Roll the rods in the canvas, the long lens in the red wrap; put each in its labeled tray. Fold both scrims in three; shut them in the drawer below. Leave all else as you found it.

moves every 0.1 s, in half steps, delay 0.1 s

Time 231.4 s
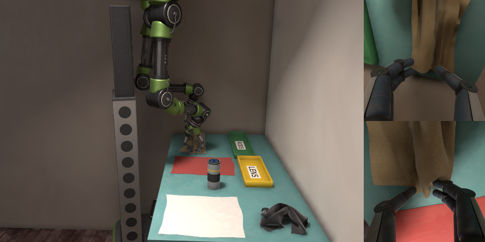C517 R520668669514599499599486494030t500476645i512524646m488523646e474578609 L523651731524597498403524506042t500530645i512471646m488471647e441577724

Rt500505500i500496500m500495500
Rt500505500i500496500m500495500
Rt500505500i500496500m500495500
Rt500505500i500496500m500495500
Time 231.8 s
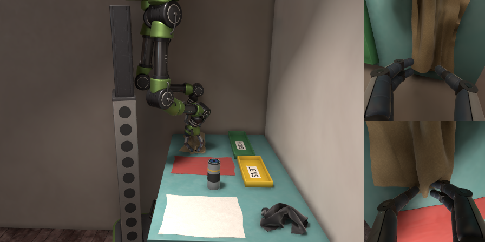C517 R519668669514599499599486494019t500482645i512520646m488517647e474578609 L523651731524597498403524506042t500530645i512471646m488471647e441577724

Rt500505500i500496500m500495500
Rt500505500i500496500m500495500
Rt500505500i500496500m500495500
Rt500505500i500496500m500495500
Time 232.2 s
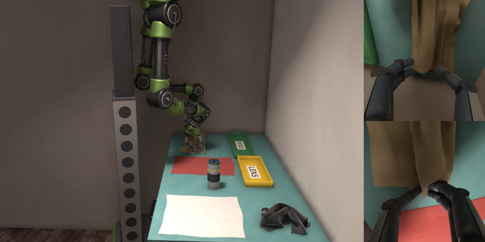C517 R519668669514599500599486494008t500488645i512515646m488511647e474578609 L523651731524597498403524506042t500530645i512471646m488471647e441577724

Rt500505500i500496500m500495500
Rt500505500i500495500m500495500
Rt500505500i500495500m500495500
Rt500506500i500495500m500494500
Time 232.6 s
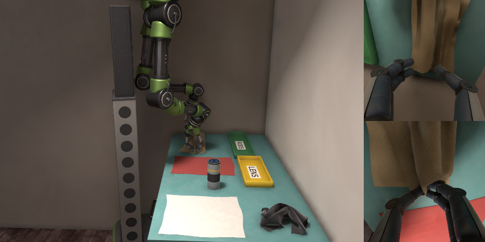C517 R519668669514599500599486494000t500493646i512511647m488508647e474578609 L523651731524597498403524506042t500530645i512471646m488471647e441577724

Rt500506499i500494500m500493499
Rt500502498i500494499
Rt500502498i500492499m500495498
Ri500492499
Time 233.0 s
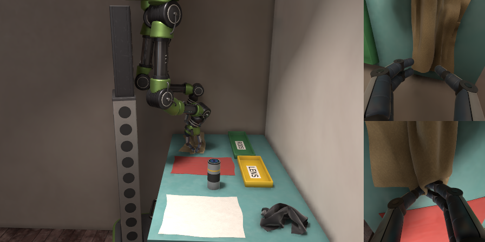C517 R520668669514599500599486494000t500492647i512508648m488506649e474578609 L523651731524597498403524506042t500530645i512471646m488471647e441577724

Ri500492499
Rt500512495i500492496m500489496
Rt500521489i500486492m500482492
Rt500528484i500481488m500477488
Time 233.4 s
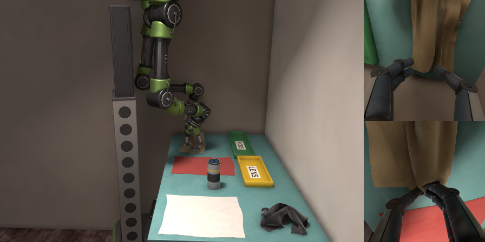C517 R520668669514599500599486494000t500491647i512505648m488505648e474578609 L523651731524597498403524506042t500530645i512471646m488471647e441577724

Ri500481489
Rt500526485
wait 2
R500494500
R501486498498500499500
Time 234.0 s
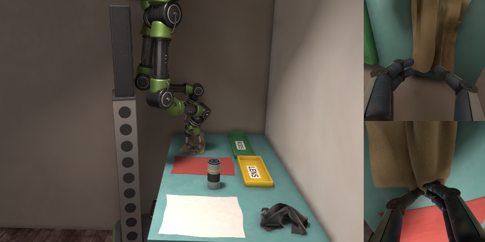C517 R520668669514599500599486494000t500493646i512505647m488504648e474578609 L523651731524597498403524506042t500530645i512471646m488471647e441577724

R503474499
R503468497
R505464498499500497500
R508464497
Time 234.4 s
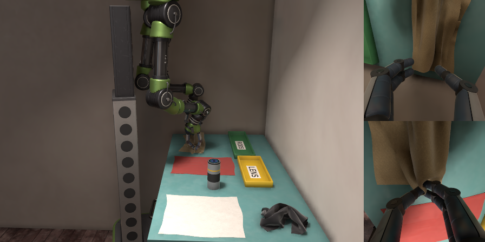C517 R520663669515599499599485494000t500493646i512505647m488504648e474578609 L523651731524597498403524506042t500530645i512471646m488471647e441577724

R512466498
R517466501499500497500
R522468500500500496500
R523468501
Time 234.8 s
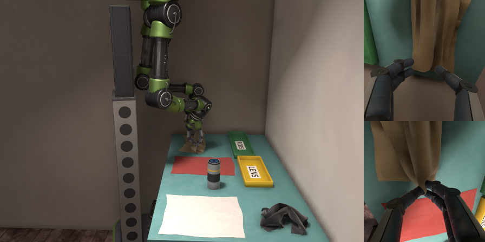C517 R523657669516599498598484494000t500493646i512505647m488504648e473578609 L523651731524597498403524506042t500530645i512471646m488471647e441577724

R526470500
R529472499499500497500
R530474500499500497500
R530478500500500496500
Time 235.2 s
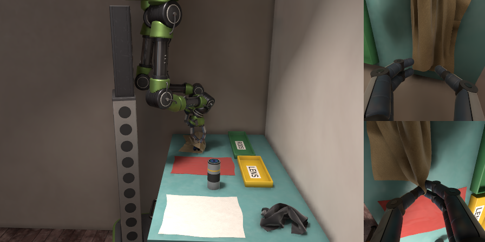C517 R528653669518598498598482494000t500493646i512505647m488504648e474578610 L523651731524597498403524506042t500530645i512471646m488471647e441577724

R530480500
R532484501500500496500
R532486501500500496500
R534488501
